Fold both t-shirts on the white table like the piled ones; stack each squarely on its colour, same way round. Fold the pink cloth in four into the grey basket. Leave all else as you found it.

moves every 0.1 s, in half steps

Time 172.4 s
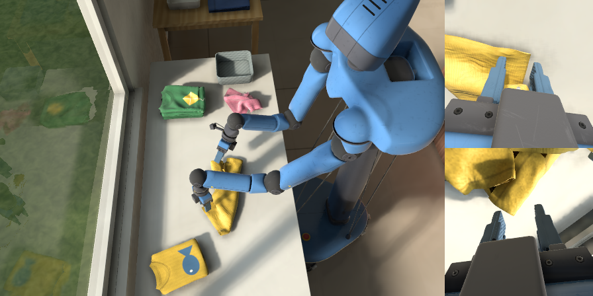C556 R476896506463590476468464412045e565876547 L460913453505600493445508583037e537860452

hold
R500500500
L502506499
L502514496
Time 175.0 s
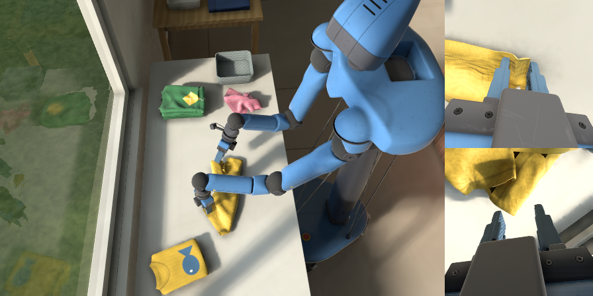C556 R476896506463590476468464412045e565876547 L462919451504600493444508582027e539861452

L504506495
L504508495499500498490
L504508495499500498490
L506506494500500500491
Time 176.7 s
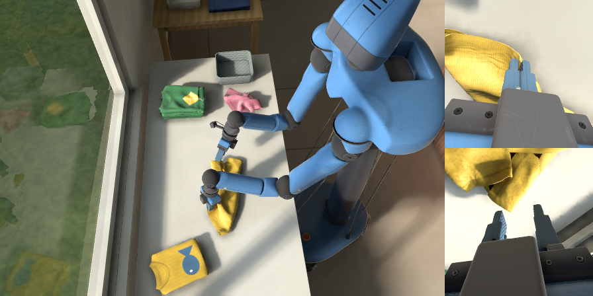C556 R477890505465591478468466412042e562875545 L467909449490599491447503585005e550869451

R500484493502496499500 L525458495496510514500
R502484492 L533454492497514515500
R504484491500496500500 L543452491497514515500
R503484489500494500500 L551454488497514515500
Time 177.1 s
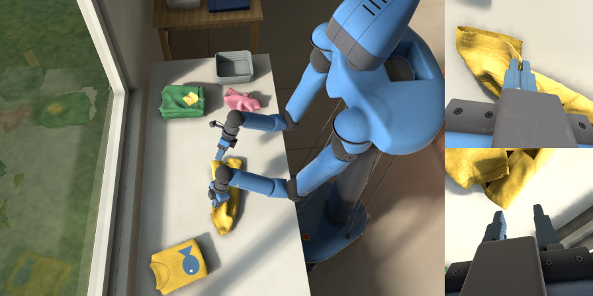C556 R478887504466591478470467411042e560874544 L474899447478597490455499590005e560874450

R500484488500494500500 L556456488496516514500
R500488488500494500500 L560462488495516515500
R503490489500494500500 L563470488496516516500
R503492489500494500500 L566482489496514514500
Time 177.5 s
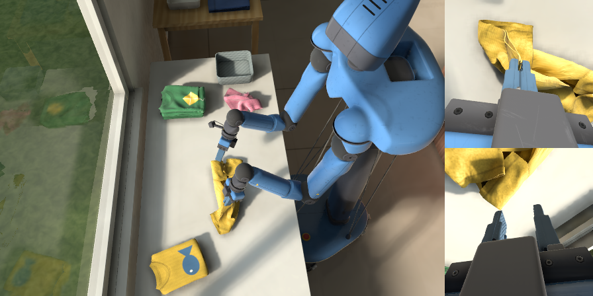C556 R478884501467591476474467409042e558874542 L487890445465593490467497594005e575878449

R502492487500494500500 L566492489497514511500
R502494487500496500500 L566500489498516508500
R502496487500496500500 L567506488497516506500
R503498489500494500500 L569508487496514505500
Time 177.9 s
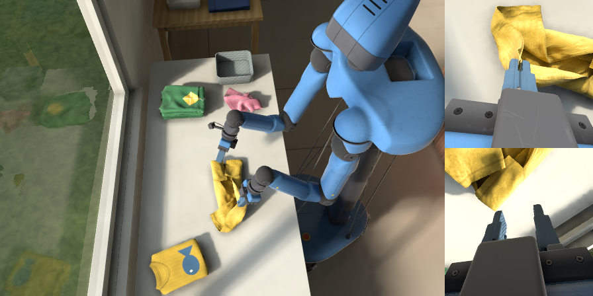C556 R478883498468591475478467408042e557873541 L502890442457590493478497598005e594881449

R503496489 L568512490496512505500
R501496490500496500500 L568516490498512504500
R501498490500496500500 L567518491498512504500
R501500490500496500500 L562520491498512504500
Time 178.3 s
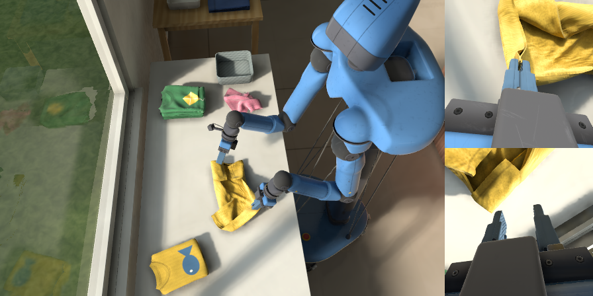C556 R478882496469591474481467408042e557873540 L517893440454588495488499599005e614878451

R501498490498496501500 L559520493498510504500
R502498492498496501500 L552520493498508504500
R501500495 L545520494499508503500
R500500496 L526512496
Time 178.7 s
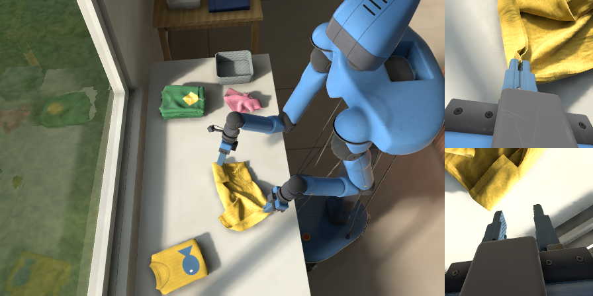C556 R479882494469591473483467407042e557872540 L528897439451587497495500600005e631873457

L509504499
hold
hold
hold
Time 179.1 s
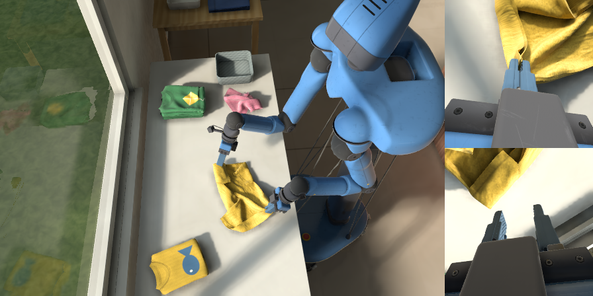C556 R479882494469591473483467407042e557872540 L529898439451587498495500600005e632872458

hold
hold
hold
hold
L498500504498502501500 B500500502
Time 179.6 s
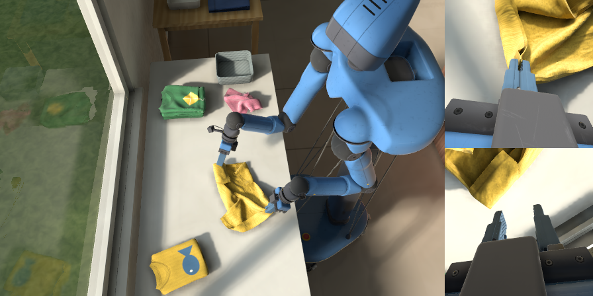C556 R479882494469591473483466407042e557872540 L529898439451587498495500600005e632872458

L495500512498504501500 B501502505
L495500519500504500500 B502504509
L494500525502504499500 B502505513
L491500528502506499500 B502506516
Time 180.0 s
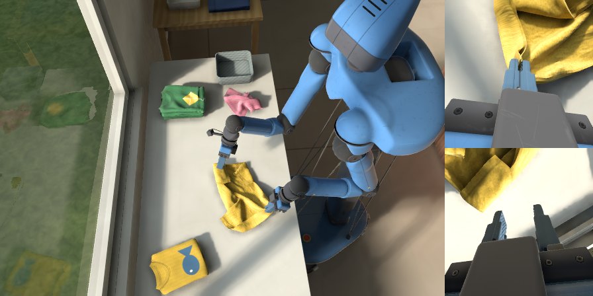C556 R478882488470591472486466407042e555872537 L529898439451587497496500600005e633872454

L490500534500508500500 B503507518
L490500538501508502500 B504508520
L488500542501510502500 B504508521
L488500542500510500500 B503509521
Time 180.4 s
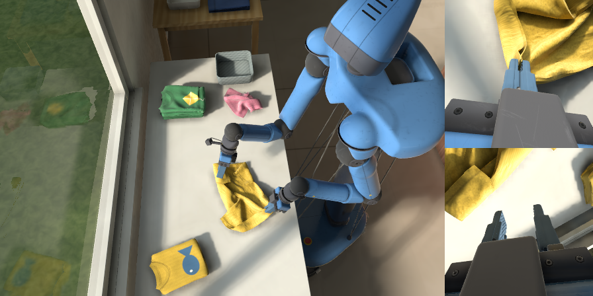C556 R478882476472591470492466406042e552872530 L529898439450587498496500600005e634873445

L489498541500508500500 B503509520
L490498538500508500500 B503508519
L491500536500508500500 B503507518
L492500530500506500500 B502506516
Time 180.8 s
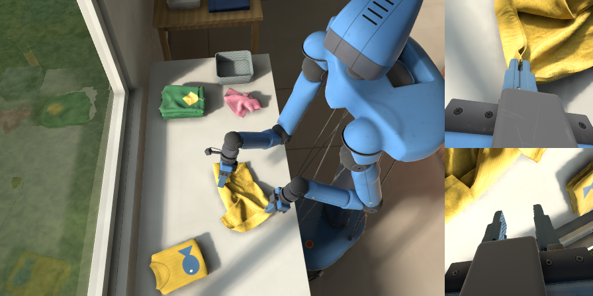C556 R479882465474591468497467406042e549872523 L529898439450587497496501600005e633874437

L494500525500504500500 B502504512
L497498518500504500500 B502503508
L499498510 B501502505
hold
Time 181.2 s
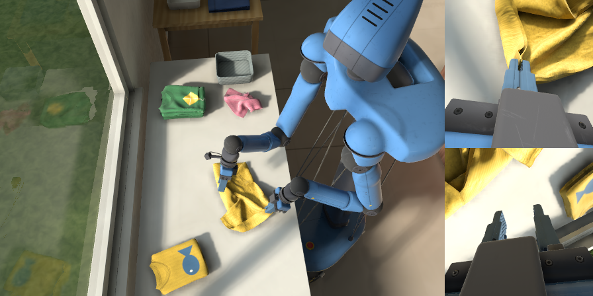C556 R479882461474591468499467406042e548872519 L529898439451587497496501600005e633875434

L501500502
hold
hold
hold
hold
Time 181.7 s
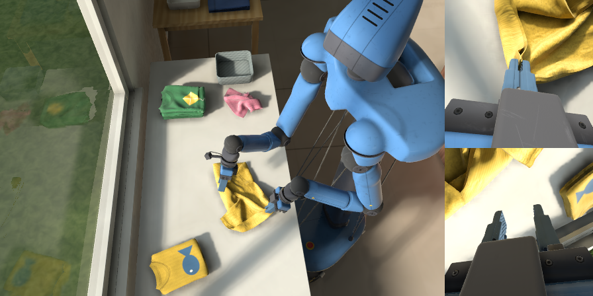C556 R480882461474591468499466406042e548872519 L529898439450587497496501600005e633875434

R499504491502506496497
R498510485503510494500
R498514480505514492500
R497516479504516491500
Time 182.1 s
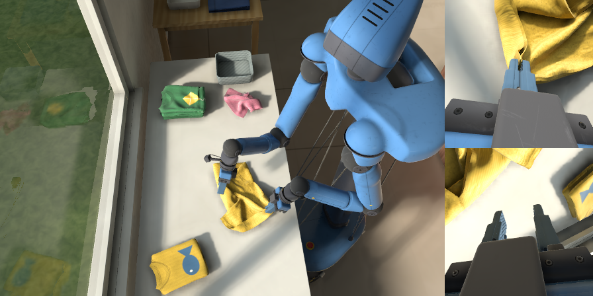C556 R479884459476592471493468405042e547871517 L529898439450587497496501600005e633875434

R496516477505518488497
R497516476505518488500
R499518475506520487500
R499520475506522487500
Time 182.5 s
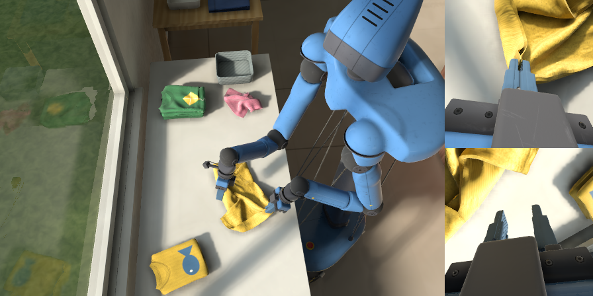C556 R478888453481596478475474407038e543868512 L529898439450587497496501600005e633875434

R498520473506522487500
R499522475508524486497
R500522477508524486500
R500522477507524484500
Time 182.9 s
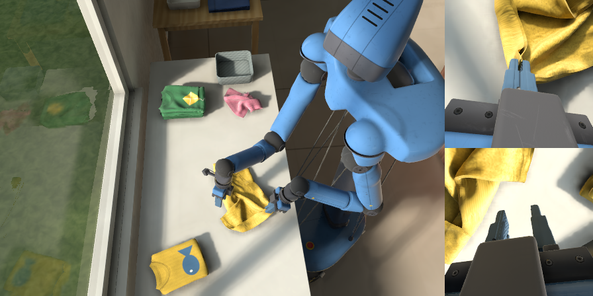C556 R478893447489598487457483411035e540864506 L529898439450587497496501600005e633875434

R499524479507526484500
R500524481507526484500
R500524481507526484500
R502522483508524486497
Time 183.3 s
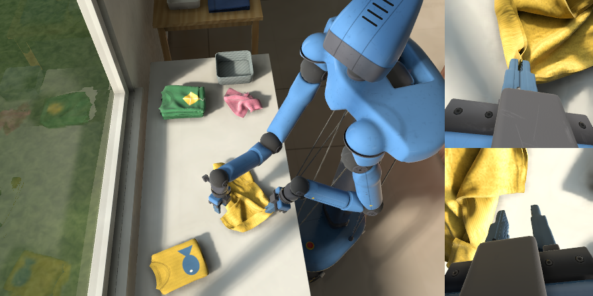C556 R478899442499600494438495421035e535858500 L529898439450587497496501600005e633875434

R502522487507518491500
R502522487506512494497
R503524489505510497500
R504522491504508500500
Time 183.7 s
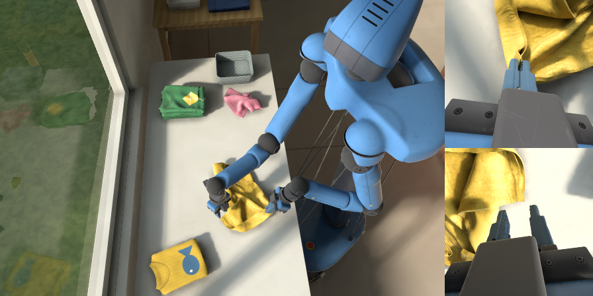C556 R479904440504600499430502429032e533854496 L529898439450587497496501600005e633875434

R507520491504506500500
R508520493505506497500
R506520494505506497500
R504518495504506500500
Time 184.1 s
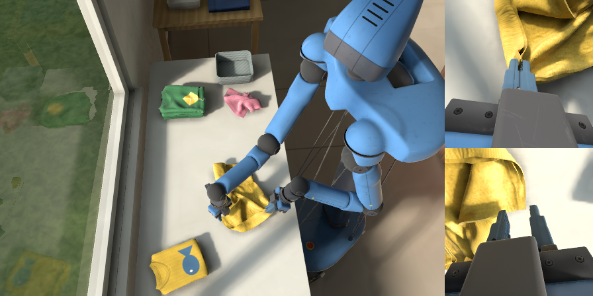C556 R480909438506600503427506432032e532852494 L529898439450587497496501600005e633875434

R505516497504506500500
R508514498503506498500
R506512499502504499500
R503510498502504499500
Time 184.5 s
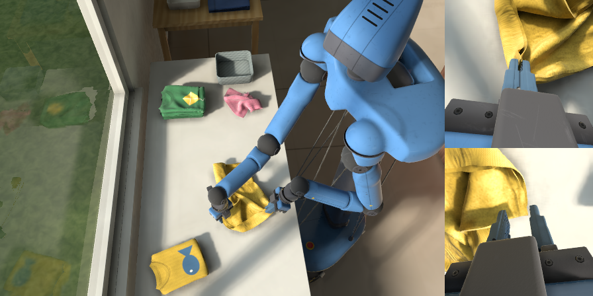C556 R481912437507600505424508436032e532851493 L529898439450587497496501600005e633875434

R502506499
hold
hold
R500510500
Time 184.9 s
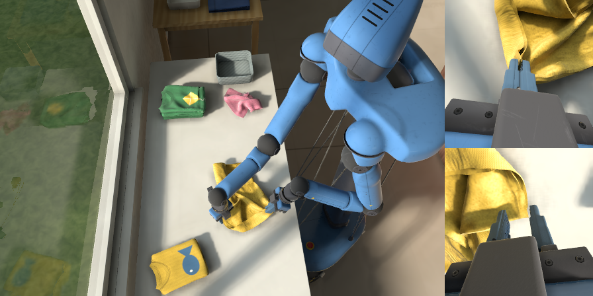C556 R482913437507600505423509437032e532850492 L529898439450587497496501600005e633875434

R501520502501500502500
R500522500
R500520500
R500510500
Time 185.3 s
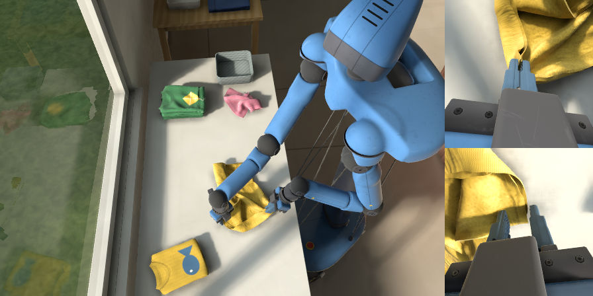C556 R482917437506600506423509437032e532850492 L529898439450587497496501600005e633875434

R500504500
hold
hold
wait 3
R501502502
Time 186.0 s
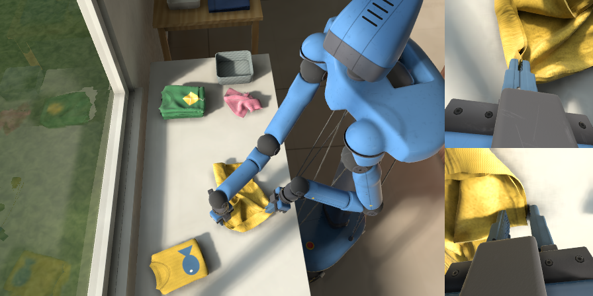C556 R482918437506600506423509437032e532850492 L529898439450587497496501600005e633875434

R501504502
hold
hold
R500502500
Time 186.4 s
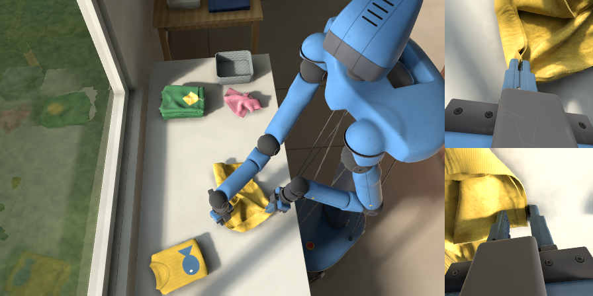C556 R482919437506600506423509437032e532850492 L529898439450587497496501600005e633875434

R500504500
hold
R500502500500498500497
R503504501
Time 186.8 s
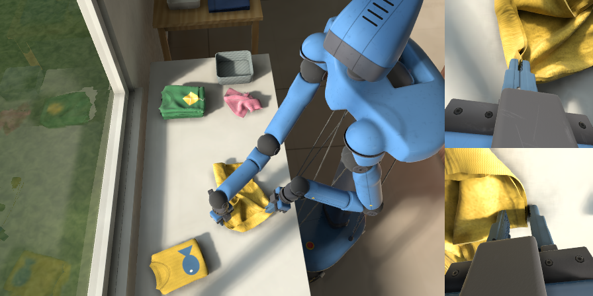C556 R482919438506600506424508436032e532850492 L529898439450587497496501600005e633875434

R504504502500500500491
R504504502500500500490
R505504504502500499491
hold
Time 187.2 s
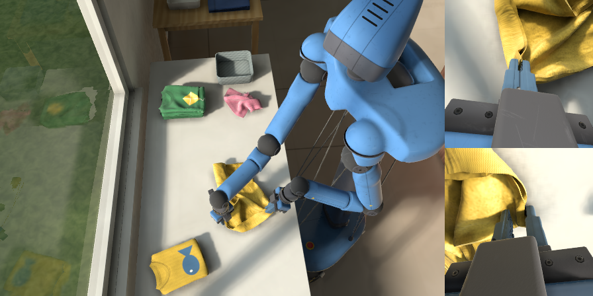C556 R482919438506600506423508436022e532851492 L529898439450587497496501600005e633875434

R506504503502500499496
R506504503
R508504505499500498490
hold
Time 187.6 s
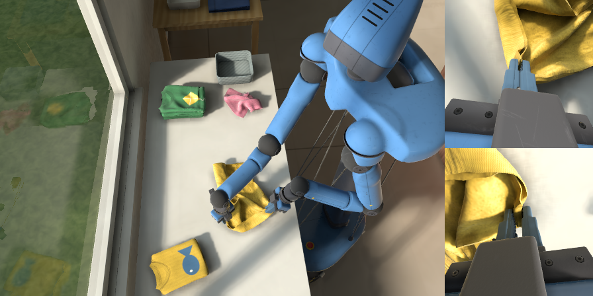C556 R483919438506600505423508436013e533852493 L529898439450587497496501600005e633875434

R505504504502500499497
R503504505502500499493
R505504504500500500495
R506504506
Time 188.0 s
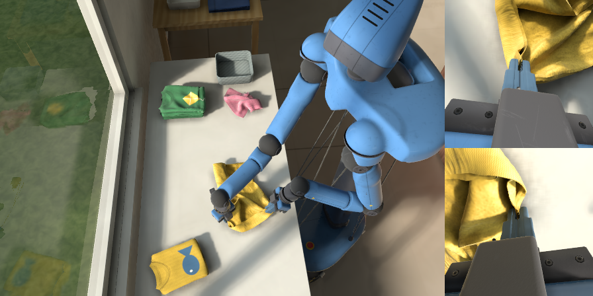C556 R483919439506600505423508436004e534853494 L529898439450587497496501600005e633875434

R506504506
hold
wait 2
R502502503 L500498500
R502494503e500490500 L500490500e500490500
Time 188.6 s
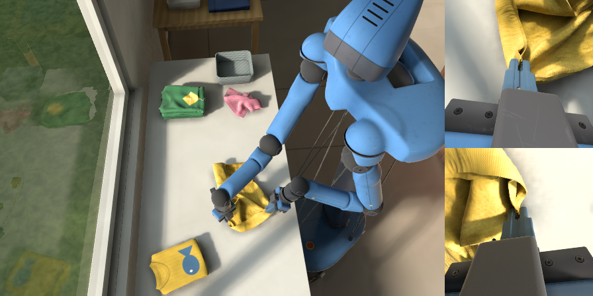C556 R484919439506600505423508436004e535854495 L530898439450587497496501600005e633875434

R501482502e500478500 L500478500e500478500
R500470500e499466498 L500468500e500466500
R502460499e500460500 L500460500e500462500
R500450500e500458500 L500450500e496460500
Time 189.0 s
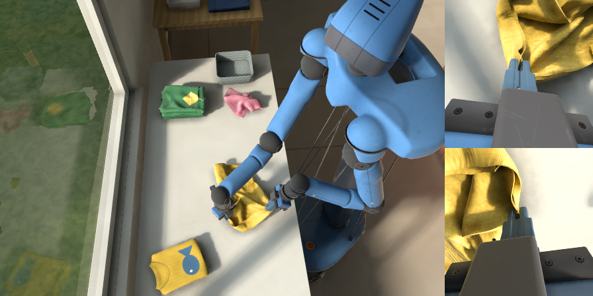C556 R484913439506600506423508436004e535847494 L529891439450587497496501600005e633868434

R501448502e500460500 L501448502e496460500
R501452502e500460500 L501452502e497460499
R500460500e500458500 L500460500e500458500
R500458500e499458498 L500458500e500458500
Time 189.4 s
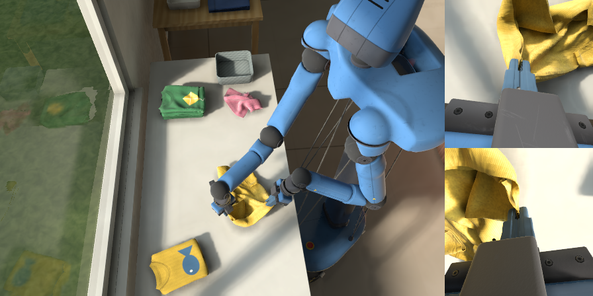C556 R484902440506600506423508436004e535838495 L529881439450587497496501600005e632859434

R500458500e499458498 L500460500e500458500
R500460500e499458498 L500460500e500458500
R500458500e499458498 L502458499e500458500
R500456500e500458500 L502456499e500458500
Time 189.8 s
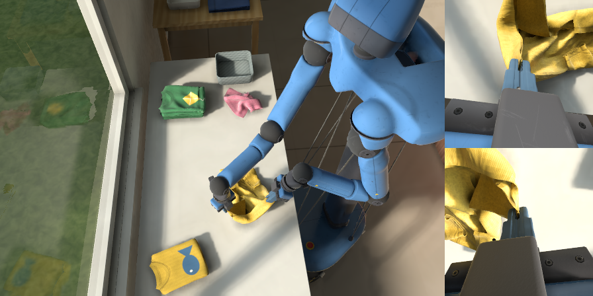C556 R484893440506600506423508436004e535829495 L529871439450587497496501600005e632850434

R500458500e500458500 L500458500e500458500
R501460502e500458500 L500458500e500458500
R500460500e500458500 L501460502e502458499
R500458500e500458500 L501458502e500460500
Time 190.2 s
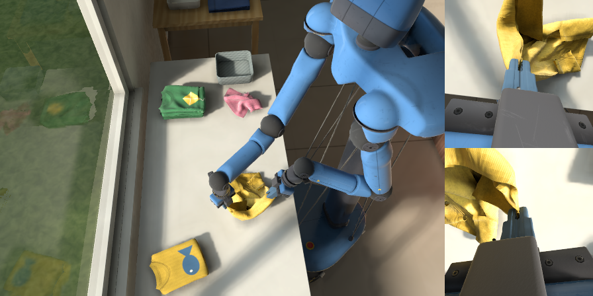C556 R484885440506600506423508436004e535820495 L529863439450587497496501600005e632841434

R500458500e500458500 L500458500e500460500
R500458500e500458500 L500458500e500460500
R500460500e500458500 L500462500e502458499
R500462500e500458500 L500462500e503458501
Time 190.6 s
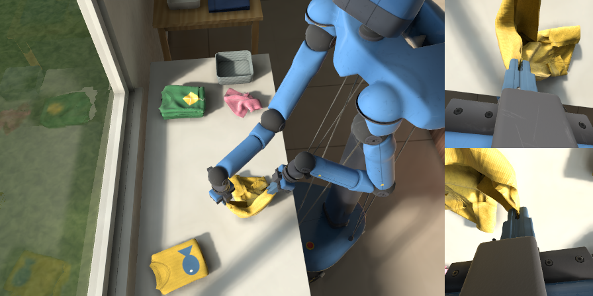C556 R484876439506600506423508436004e535811495 L529854439450587497496501600005e632832434

R501468502e500458500 L500468500e504458500
R501476502e499466498 L500476500e504466500
R502488499e499482498 L500488500e503482501
hold
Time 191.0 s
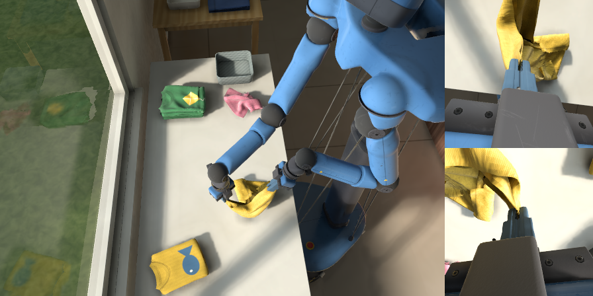C556 R484870440506600506423508436004e535803494 L529848439450587497496501600005e633825434

R500498500
hold
hold
hold
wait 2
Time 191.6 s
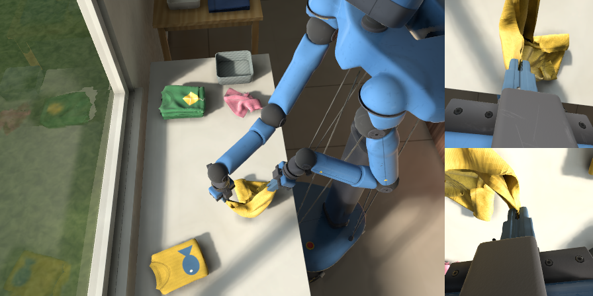C556 R484870440506600506423508436004e535804495 L529848439450587497496501600005e633825434

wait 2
R498498501 L501498502
R492486507497496502500 L494490506499500503500
R484470512492492507500 L487482513500500507500
R479462515489488509500 L482478517501500509500
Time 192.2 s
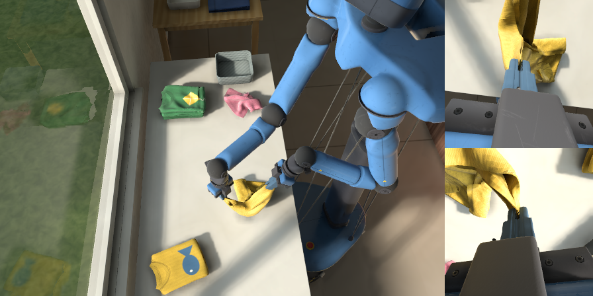C556 R482866441503600502426503433004e535806497 L527846441448585497496501600005e632825433

R478458518486486508500 L481476518501500509500
R474456520486486508500 L479474519499500510500
R470454520486486511500 L477472523500500512500
R468450521486484511500 L475468524500500512500
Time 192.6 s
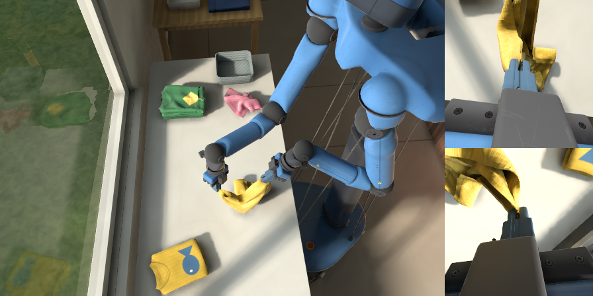C556 R476856445496599491434490426004e536810503 L522840445441581497495500600005e628826431

R468446524484484512500 L475466524500500512500
R464444526482482513500 L475466524501500513500
R464444526482482513500 L476466526499500514500
R462442527482482513500 L476464530499500514500
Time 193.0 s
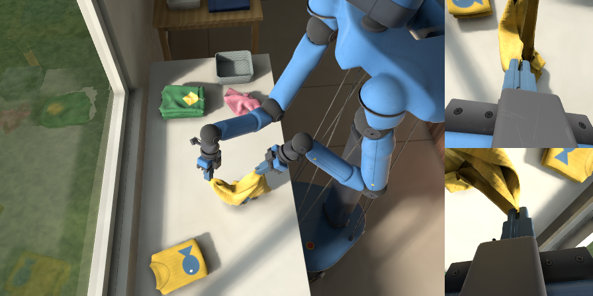C556 R468843451489597476446474420004e535812509 L517833451433574496495501600005e623828429

R462444527480480514500 L476462530500500516500
R460444526480480514500 L478462529500500516500
R460444526480480514500 L479462531499500514500
R461444528480480514500 L481460530499500514500
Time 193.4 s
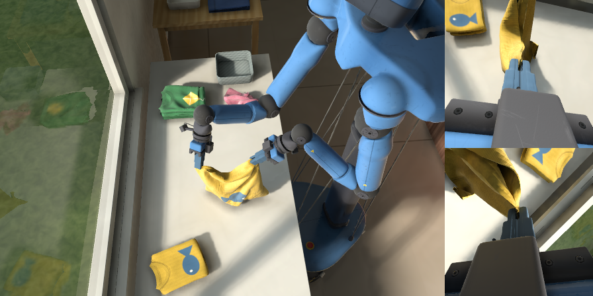C556 R459831457484590460462457418004e532813515 L512824457425566496495500600005e616829429

R459446529483482515500 L483460531499500514500
R459446529484484516500 L484460532499500514500
R461448528487486517500 L484462532499500514500
R461450528488486519500 L485462530501502513500
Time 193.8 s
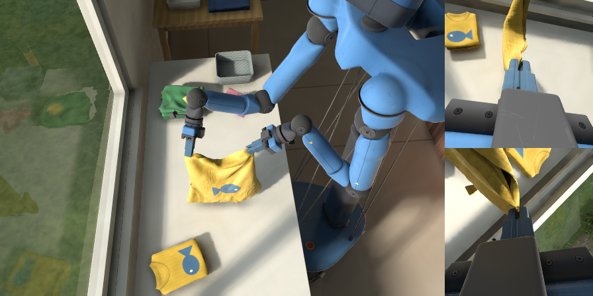C556 R451821462480584449476446419004e527811519 L509817464419559496495500600005e610830431

R460450526488486519500 L485462530501502513500
R462454527489486516500 L487462529499500514500
R464456526489486516500 L488466530498500513500
R466458525489488516500 L489466529500500512500
